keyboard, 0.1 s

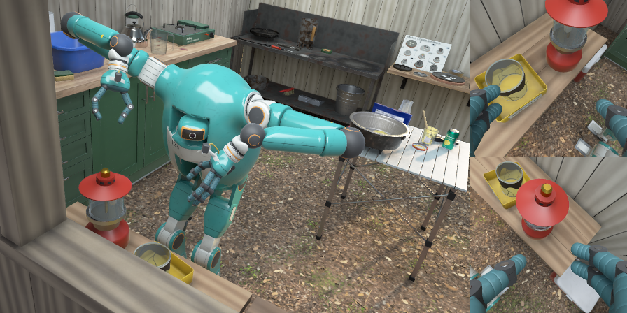R -325 551 1169, -2 84 -54, -93 -21 -29, 50, tips 0 -34 145, 12 33 146, -12 33 147. L -39 660 991, -65 75 -12, -18 0 98, 108, tips 0 63 145, 12 -62 147, -12 -62 147. Base. Camera 912, 6 48 88, 99 -13 0

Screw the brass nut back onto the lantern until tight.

esc
